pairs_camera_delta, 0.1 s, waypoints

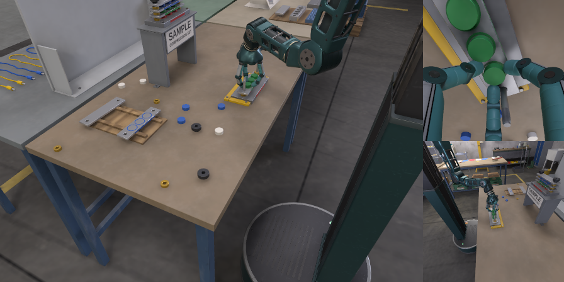R 143 -232 1173, 1 76 65, 18 64 -75, 32, tips 0 -23 152, 20 12 152, -22 13 153. Base. Camera 1442, -2 -76 -65

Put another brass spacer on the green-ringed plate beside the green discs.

position x=+0 y=-1 z=-1 rotation rx=-0.2 ry=+0.7 rz=+0.0 grip=+2 thumb thumb_x=+0 thumb_y=-1 thumb_z=+0 index index_x=+1 index_y=+0 index_z=+0 middle middle_x=-1 middle_y=+0 middle_z=+0 | base forward=+0 left=+0 turn_left=+0.0
